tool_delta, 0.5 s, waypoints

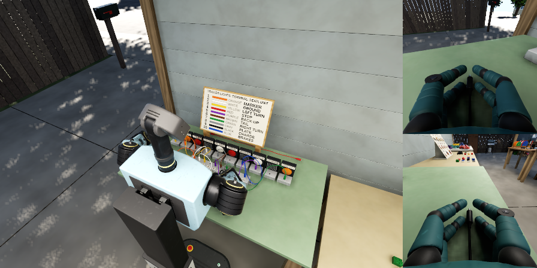R 87 1127 612, 83 31 -47, -50 0 -87, 9, tips 19 -12 131, 19 13 131, -19 17 132, -19 -17 132. L -415 1127 1010, -57 30 76, 80 0 60, 8, tips 19 12 131, 19 -13 131, -19 -17 132, -19 17 132. Base. Camera 1154, -6 66 75, 100 9 0

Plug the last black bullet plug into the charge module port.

R498500501500500500491t500510497i500487496m500485496r500516495 L497500502500499500492t500491496i500514495m500518494r500482493 B500500500
